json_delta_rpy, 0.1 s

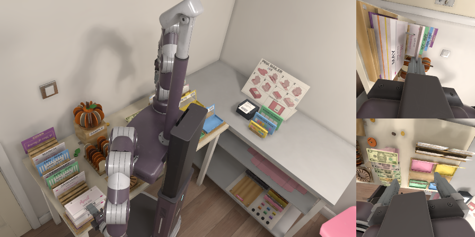R 205 -421 371, 0 0 -100, 1 -100 0, 94. L 132 359 132, 93 -32 -20, 19 -7 98, 3. Base. Camera -368 819 1434, 22 -67 -71, -89 -44 13

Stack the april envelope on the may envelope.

{"left": {"position": {"x": 0.8, "y": 0.3, "z": 0.3}, "grip": 0.00}}
